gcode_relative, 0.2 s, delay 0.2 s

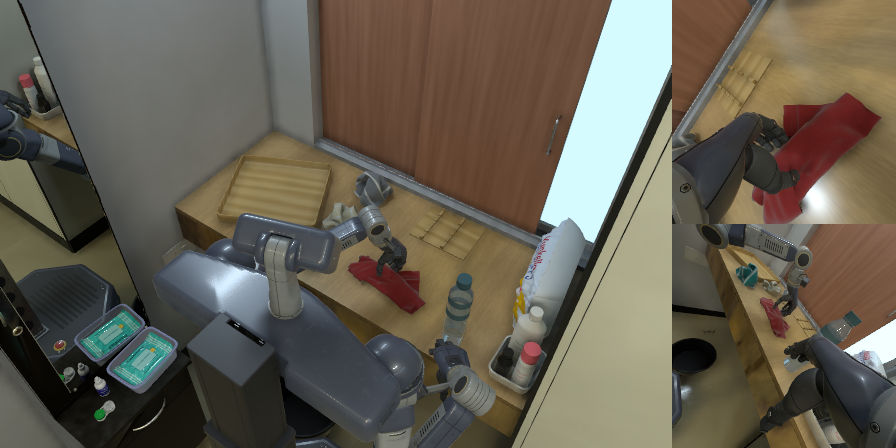R 293 -231 932, 15 15 -98, 71 67 21, 96, tips 15 -12 123, 21 105 125, 4 106 125, -13 107 122, -28 104 102. L 561 88 838, -25 10 -96, -90 35 27, 45, tips 15 -17 125, 21 -77 126, 4 -77 126, -12 -77 122, -28 -79 110. Base. Camera -453 -498 2235, 55 43 -72, 60 -80 -1

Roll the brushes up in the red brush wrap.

T2 G91 G1 X-4.4 Y0.8 Z16.7 A-1.8 B-4.3 C1.8 S61.7
T2 M100 (thumb) -0.1 -5.8 0.1
T2 M100 (index) 0.1 5.4 -0.9
T2 M100 (middle) 0.0 4.7 0.0
T2 M100 (ring) 0.0 4.9 0.2
T2 M100 (little) -0.1 6.3 0.6
